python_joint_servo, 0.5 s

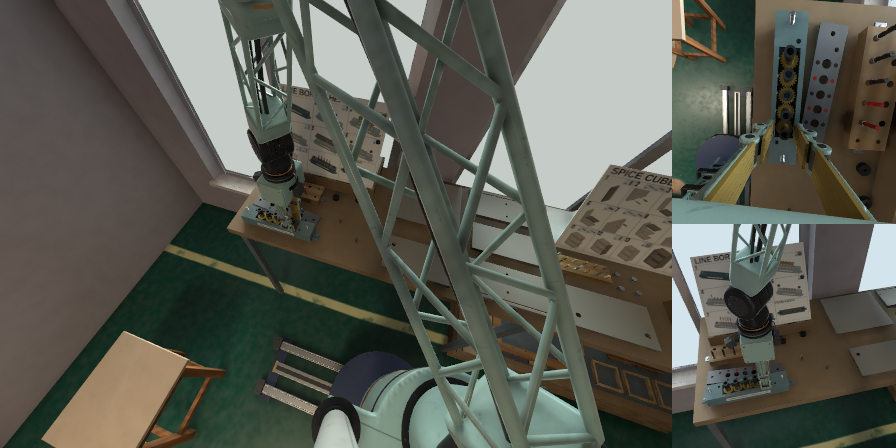R joints -52 43 117 0 20 -34, 445 536 70, 0 0 -100, 100 -6 0, 40. Torso joints 225. Base. Camera 46 233 781, 52 18 -84, 33 -94 0
arm.servo_j([-0.911, 0.756, 2.041, 0.003, 0.349, -0.599])
arm.gripper.move(0.040)
torso.move(0.225)
base.move(0.000, 0.000, 0.000)

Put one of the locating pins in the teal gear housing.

arm.servo_j([-0.911, 0.701, 2.041, 0.003, 0.400, -0.598])
arm.gripper.move(0.041)
